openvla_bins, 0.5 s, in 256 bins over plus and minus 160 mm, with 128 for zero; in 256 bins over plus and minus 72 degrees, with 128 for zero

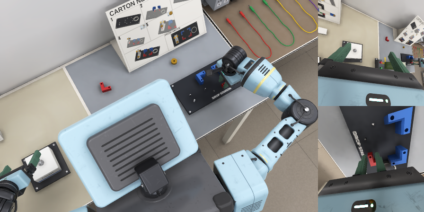R 279 -101 1429, -1 37 93, -49 -81 32, 24. L -435 179 1054, -3 -47 88, 87 -44 -20, 110. Base. Camera 1331, 0 -38 -93

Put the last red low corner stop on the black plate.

52 124 108 132 130 161 56 128 128 128 128 128 128 255 128 128 128
